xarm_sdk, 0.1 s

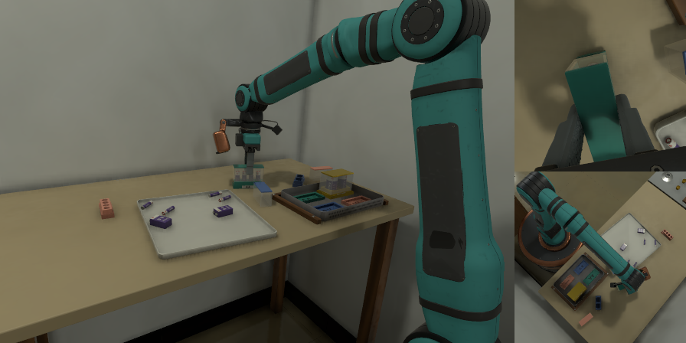R 711 171 61, 0 -1 -100, -98 20 0, 31. Camera -243 541 367, 88 -37 -29, -37 -93 6
arm.set_servo_cartesian([710.6, 171.0, 61.1, -180.0, -0.3, -101.4])
arm.set_gripper_position(243)

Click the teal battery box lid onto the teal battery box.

arm.set_servo_cartesian([710.0, 171.4, 49.5, -179.9, -0.3, -101.4])
arm.set_gripper_position(162)
